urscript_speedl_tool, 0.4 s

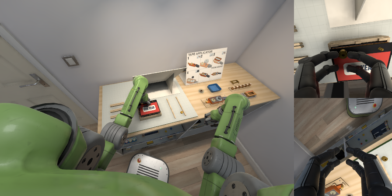R 435 652 257, 0 100 0, -94 0 34, 15, tips 19 -15 146, 18 16 147, -18 15 147, -18 -16 146. L -39 666 404, 0 100 0, 100 0 9, 19, tips 19 17 130, 18 -18 130, -18 -17 130, -18 17 130. Base. Head 16 54. Camera 745, 0 81 58, 100 0 0

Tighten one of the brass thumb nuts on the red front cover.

speedl(in_tool([0.000, 0.000, 0.000, 0.00, 0.00, 0.00]), a=5) # right
rq_move(226) # right
set_thumb([0.000, 0.000, 0.000]) # right
set_index([0.000, 0.000, 0.000]) # right
set_middle([0.000, 0.000, 0.000]) # right
set_ring([0.000, 0.000, 0.000]) # right
speedl(in_tool([-0.001, 0.003, 0.001, 0.00, 0.00, -0.11]), a=5) # left
rq_move(251) # left
set_thumb([0.000, -0.005, -0.005]) # left
set_index([0.000, 0.015, -0.007]) # left
set_middle([0.000, 0.017, -0.007]) # left
set_ring([0.000, -0.017, -0.007]) # left
set_base([0.000, 0.000, 0.000])
set_head([0.00, 0.00])
